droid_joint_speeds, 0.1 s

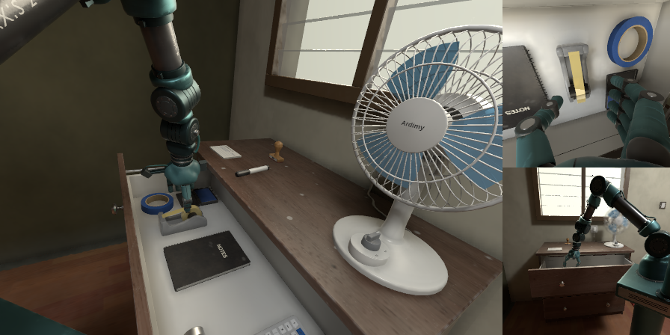R joints -3 45 114 -5 5 -37, 595 56 118, 26 10 -96, 72 64 26, 75, tips 0 -48 145, 35 45 147, 12 45 147, -12 45 147, -35 45 147. Camera 25 -274 513, 90 20 -39, 26 -96 12

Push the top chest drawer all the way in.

[-0.10, -0.46, 0.01, 0.18, 0.43, 0.70, 0.33, 0.000, 0.000, 0.000, 0.000, 0.000, 0.000, 0.000, 0.000, 0.000, 0.000, 0.000, 0.000, 0.000, 0.000, 0.000]
